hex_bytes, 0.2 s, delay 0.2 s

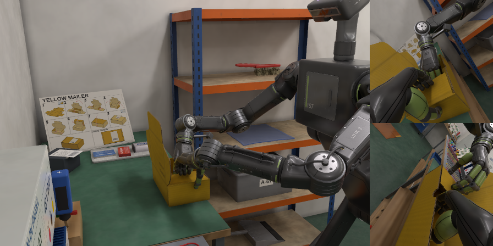R -20 537 1133, -24 97 -7, 18 -3 -98, 46, tips 15 16 125, 21 77 125, 4 78 125, -12 78 122, -28 80 109. L 12 476 1024, -14 94 31, 38 34 -86, 54, tips 15 -12 124, 21 -81 125, 4 -81 125, -12 -81 122, -27 -83 109. Base. Camera 556, -1 27 96, 100 3 0

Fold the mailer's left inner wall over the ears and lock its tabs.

8008008008008008008808008008008008008007F47EE8008008008008008008007FA82288668E8067FF98D80B7D47F580081C8008018127FE80081080180180C800800800800
